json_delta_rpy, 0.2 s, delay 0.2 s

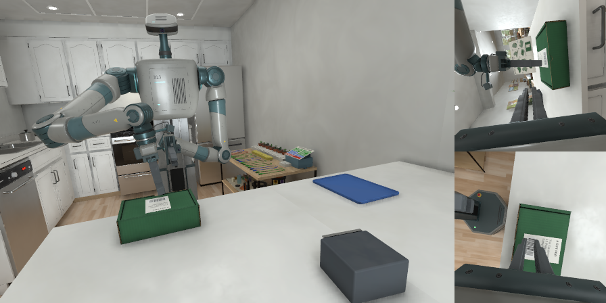R 580 -114 1038, 1 14 -99, 100 1 1, 20. L 452 -48 1099, 99 1 -15, -15 0 -99, 10. Base. Camera 1368 -119 1325, -93 30 -22, 32 95 -6

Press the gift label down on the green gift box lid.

{"right": {"position": {"x": -10.3, "y": -26.3, "z": 26.2}, "rotation": {"roll": 0.1, "pitch": 0.0, "yaw": 0.0}, "grip": 0.62}, "left": {"position": {"x": 0.6, "y": 0.6, "z": 0.2}, "rotation": {"roll": 0.1, "pitch": 0.1, "yaw": 0.0}, "grip": 0.63}}
